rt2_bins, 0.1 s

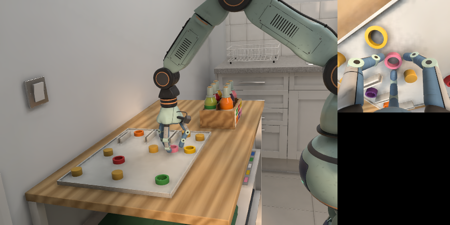R 527 -25 29, 0 0 -100, 85 52 0, 49, tips 0 -32 146, 28 16 147, -28 16 147. Base. Camera 127 1021 478, 34 -90 -28, -94 -34 -8

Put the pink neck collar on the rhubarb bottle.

0 128 128 126 128 128 128 181 128 129 128 127 127 128 129 127 128 128 128 128
